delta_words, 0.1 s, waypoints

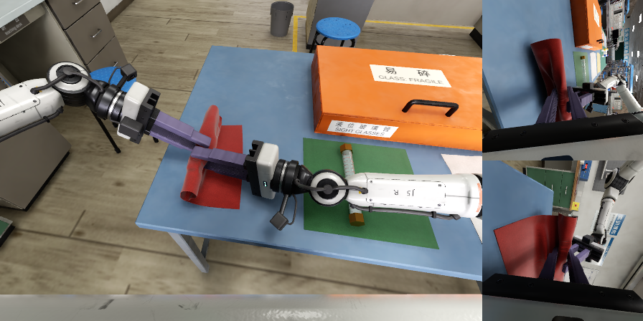R -87 391 282, -93 14 35, -14 -99 2, 24. L -88 390 315, 84 53 -12, 52 -85 -8, 25. Base. Head 0 55. Camera 458, 0 82 57, 100 0 0

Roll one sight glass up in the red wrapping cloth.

R up 2 tipaway 0 open 19 L left 1 tipaway 0 close 7 B500500500
